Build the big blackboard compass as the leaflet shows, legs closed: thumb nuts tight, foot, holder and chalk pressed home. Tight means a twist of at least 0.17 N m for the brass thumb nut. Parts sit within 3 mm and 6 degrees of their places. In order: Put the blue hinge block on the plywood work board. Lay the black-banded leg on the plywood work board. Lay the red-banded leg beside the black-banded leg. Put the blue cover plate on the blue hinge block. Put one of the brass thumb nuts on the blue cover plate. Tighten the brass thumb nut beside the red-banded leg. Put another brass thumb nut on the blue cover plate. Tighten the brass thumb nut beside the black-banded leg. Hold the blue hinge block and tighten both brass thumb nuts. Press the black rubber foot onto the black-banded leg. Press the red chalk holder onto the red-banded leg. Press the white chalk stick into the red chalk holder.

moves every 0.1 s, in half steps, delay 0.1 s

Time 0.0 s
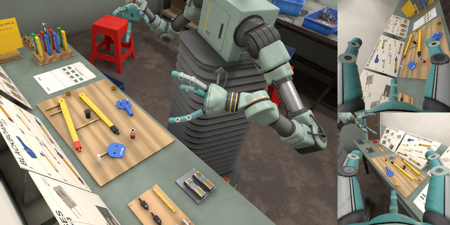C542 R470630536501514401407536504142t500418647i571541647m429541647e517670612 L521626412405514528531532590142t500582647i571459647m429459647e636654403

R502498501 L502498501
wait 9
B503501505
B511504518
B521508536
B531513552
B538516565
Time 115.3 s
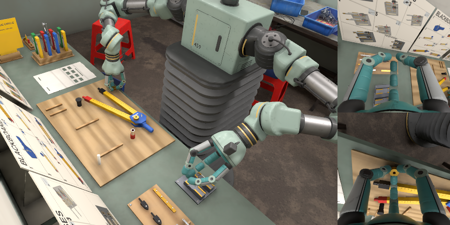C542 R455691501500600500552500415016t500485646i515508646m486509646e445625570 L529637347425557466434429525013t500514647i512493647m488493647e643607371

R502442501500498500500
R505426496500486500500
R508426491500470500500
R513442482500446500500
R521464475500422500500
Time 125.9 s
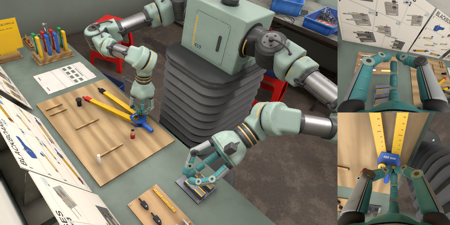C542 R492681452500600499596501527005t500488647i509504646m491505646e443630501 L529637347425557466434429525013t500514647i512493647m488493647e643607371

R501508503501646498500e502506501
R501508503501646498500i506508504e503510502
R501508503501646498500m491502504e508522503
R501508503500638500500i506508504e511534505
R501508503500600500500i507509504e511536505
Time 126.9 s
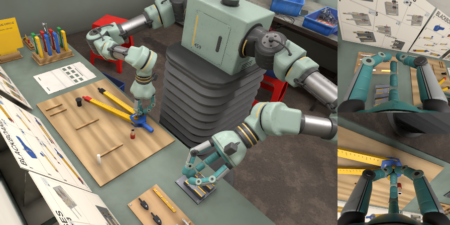C542 R492681452500600500554500416006t500488647i509505646m490505646e444634502 L529637347425557466434429525013t500514647i512493647m488493647e643607371

hold
Rm490503504
R501506503
R502498501
R500492500502480501500i509508504
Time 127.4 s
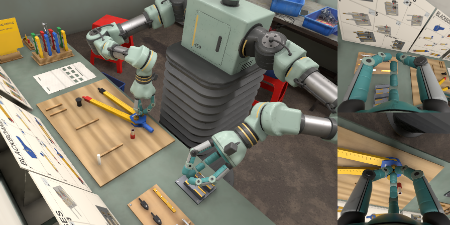C542 R492680452500600499554500416007t500488647i509507647m489505647e444634502 L529637347425557466434429525013t500514647i512493647m488493647e643607371

R501494498500436500500
R502494501500394500500i498496499m503500499
R501496503500366500500i494493497m507499497
R501496503500360500500m508498497
R501496503500358500500
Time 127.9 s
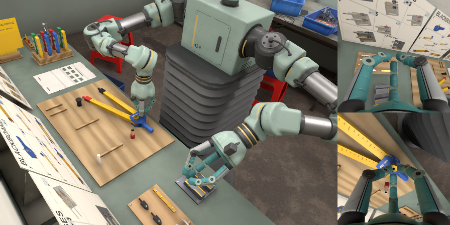C542 R492680451500600500595500469010t500488647i512507648m488507648e442626500 L529637347425557466434429525013t500514647i512493647m488493647e643607371

R501498503500358500500i498498499
R501498503500356500500i499499499
R500498504500356500500
R501496503500358500500
R501496503500358500500
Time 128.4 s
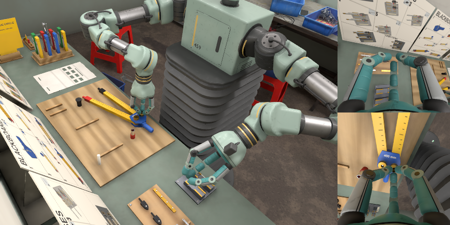C542 R492680451500600500582500557007t500488647i510506647m490506647e440616498 L529637347425557466434429525013t500514647i512493647m488493647e643607371

R501498503500358500500
R501498503500358500500
R499498502500358500500
R499496502500358500500
R499498502500356500500
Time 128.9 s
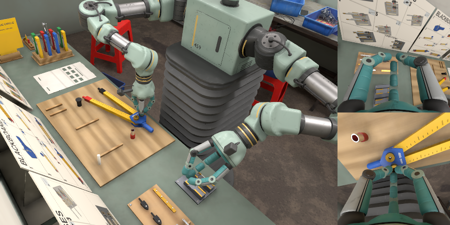C542 R492680451500600500484500599007t500488647i510506647m490506647e440603495 L529637347425557466434429525013t500514647i512493647m488493647e643607371

R501498503500356500500
R501498503500356500500
R501498503500358500500
R501498503500358500500
R501498503500358500500
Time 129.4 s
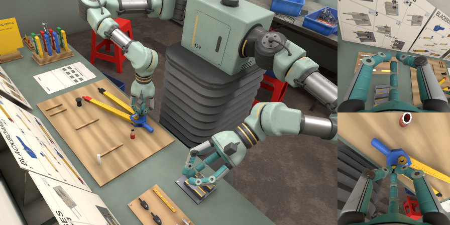C542 R492680451500600500411500546007t500488647i510506647m490506647e441595492 L529637347425557466434429525013t500514647i512493647m488493647e643607371

R500496504500358500500
R500496504500356500500
R501498503500356500500
R501498503500356500500
R501498503500358500500
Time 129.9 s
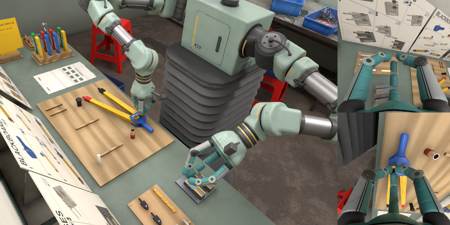C542 R492680451500600500415500448007t500488647i510506647m490506647e444585489 L529637347425557466434429525013t500514647i512493647m488493647e643607371

R501498503500358500500
R501498503500358500500
R501500503500378500500
R500508504500420500500
R500512504500484500500e504502490
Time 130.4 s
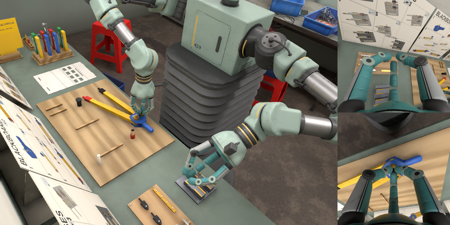C542 R492680451500600500501500400007t500488647i510506647m490506647e449576484 L529637347425557466434429525013t500514647i512493647m488493647e643607371

R498510506500554500500
R501506506500608500500
R501506506501638498500
R501506506501646498500m498500501
R501506506501648498500t500500499
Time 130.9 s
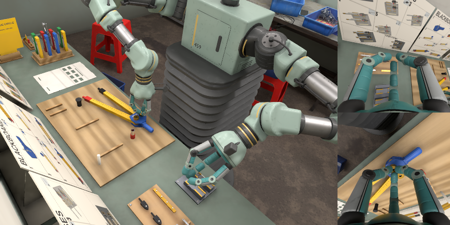C542 R492681451499600499450499413006t500488647i510506647m492506646e447579486 L529637347425557466434429525013t500514647i512493647m488493647e643607371

R501506506500648500500m497499501
R501506506498648499500
R502504504498648499500m496499502
R502504504498648499500m496498502
R502504504499650497500
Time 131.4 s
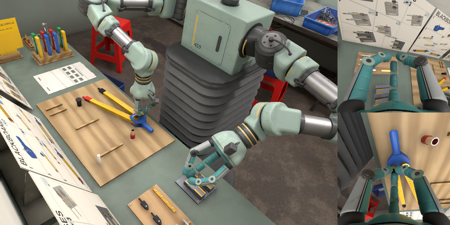C542 R492681451499600500400499499007t500488646i510506647m492507646e443590490 L529637347425557466434429525013t500514647i512493647m488493647e643607371

R502506504498650499500m495498502
R502506504498648499500t500500501
R502504504500648500500m495497503
R502504501498648499500m494497503
R502506501500648500500i499500500
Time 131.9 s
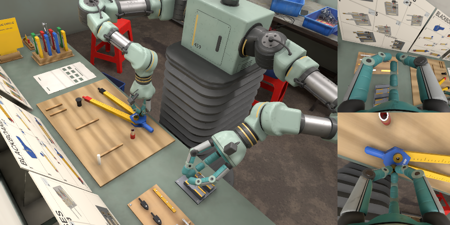C542 R492681452500600500449500586006t500488647i511506647m492506646e440601494 L529637347425557466434429525013t500514647i512493647m488493647e643607371

R502506501498648499500m493498503
R501506503500648500500m492497503
R499506502500650500500
R499506502499650502500m491498503
R499506502499650502500
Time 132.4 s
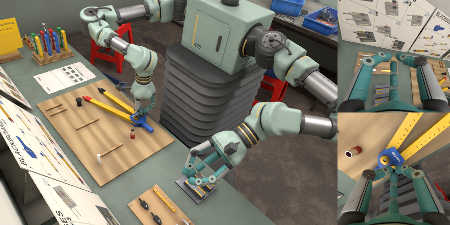C542 R492681452500600500558500582006t500488647i510506647m492505646e440615498 L529637347425557466434429525013t500514647i512493647m488493647e643607371

R499506502499648502500t500500499m491499503
R497506501500648500500
R497506501500648500500t500501499m490499503
R497506501500650500500
R498506503500650500500e511546509
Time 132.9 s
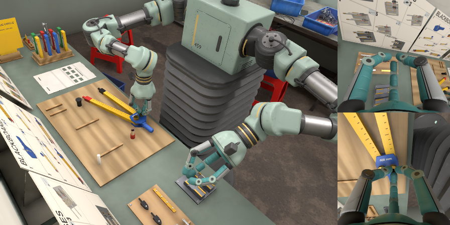C542 R492681452500600500600500492006t500488646i510506647m491505646e442627501 L529637347425557466434429525013t500514647i512493647m488493647e643607371

R498506503500650500500m490499504e510536506
R498506503500650500500t500501500m490500504
R498506503502628501500
R497506505502584501500m490500504
hold
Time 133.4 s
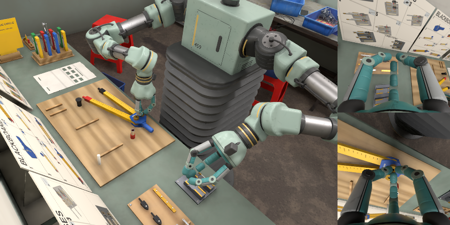C542 R492681451500600499556499417006t500488647i510506647m491505646e444633501 L529637347425557466434429525013t500514647i512493647m488493647e643607371

hold
hold
Rm489500504
hold
R498500503m489501504
